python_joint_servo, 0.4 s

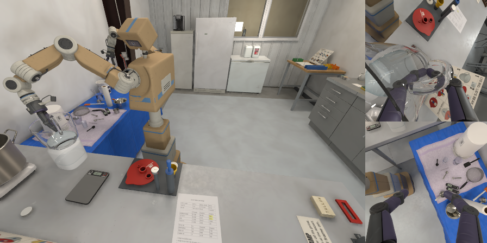R joints 122 23 -101 63 -84 37 154, 493 -186 448, 12 37 -92, 95 -32 0, 75, tips 0 -46 146, 0 45 147. L joints 132 8 122 88 26 68 108, 254 575 371, -48 10 -87, -63 65 42, 0, tips 0 7 146, 0 -8 146. Torso joints 666. Base. Camera -505 991 807, 22 -80 -56, -97 -26 -1
right.servo_j([2.130, 0.408, -1.760, 1.102, -1.464, 0.639, 2.687])
right.gripper.move(0.075)
right.move_thumb(0.000, -0.046, 0.146)
right.move_index(0.000, 0.045, 0.147)
left.servo_j([2.296, 0.134, 2.137, 1.539, 0.450, 1.185, 1.876])
left.gripper.move(0.000)
left.move_thumb(0.000, 0.007, 0.146)
left.move_index(0.000, -0.008, 0.146)
torso.move(0.666)
base.move(0.000, 0.000, 0.000)

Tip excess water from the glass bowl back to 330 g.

right.servo_j([2.130, 0.410, -1.759, 1.105, -1.463, 0.638, 2.688])
right.gripper.move(0.074)
left.servo_j([2.317, 0.140, 2.135, 1.541, 0.456, 1.187, 1.873])
left.move_thumb(0.000, -0.016, 0.132)
left.move_index(0.000, 0.022, 0.127)
